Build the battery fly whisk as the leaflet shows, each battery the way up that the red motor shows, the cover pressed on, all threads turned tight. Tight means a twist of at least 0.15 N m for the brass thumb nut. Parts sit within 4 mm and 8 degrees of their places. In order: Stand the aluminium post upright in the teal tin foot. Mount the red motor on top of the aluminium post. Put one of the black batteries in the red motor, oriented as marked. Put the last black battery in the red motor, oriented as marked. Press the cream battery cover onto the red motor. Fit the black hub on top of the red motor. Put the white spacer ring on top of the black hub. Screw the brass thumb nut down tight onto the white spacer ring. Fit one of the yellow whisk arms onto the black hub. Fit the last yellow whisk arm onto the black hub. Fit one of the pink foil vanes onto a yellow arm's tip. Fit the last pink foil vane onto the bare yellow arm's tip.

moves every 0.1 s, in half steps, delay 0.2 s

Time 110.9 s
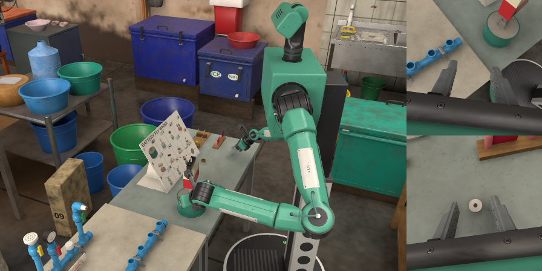C531 R535815737435570528539500592048e641736673 L484747540473571565592500538050e586707473

hold
hold
R502500502500500500460
R502500502500500500460
R502500502500500500465
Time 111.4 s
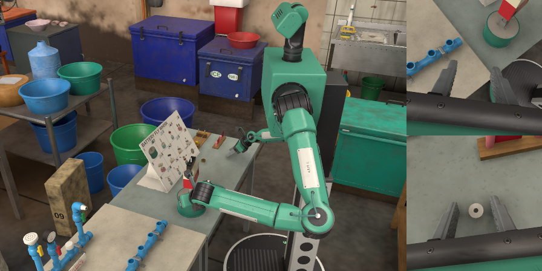C531 R533818737435570528539500592048e639738674 L484747540473571565592500538050e586707473

hold
hold
hold
R502488502
R500474500
R498452496500498500500
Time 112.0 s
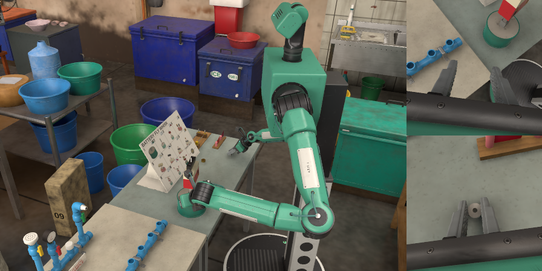C531 R533818737435570528539500592020e639738674 L484747540473571565592500538050e586707473

R492436488500494500500
R478430464500484500500
R466434440500474500500
R456440422498468500500e520486524
R452446412498464500500e516492534
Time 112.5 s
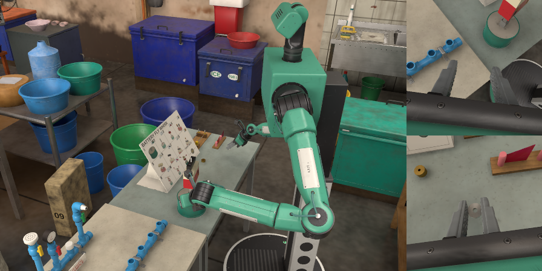C531 R530803732433571523532499595020e642735671 L484747540473571565592500538050e586707473

R452448408498462500500e508498534
R450448408498460502500e498504534 L502498502
R450446408498460502500e490508536
R452446406498460500500e482514538
R452446406498462500500e472520538
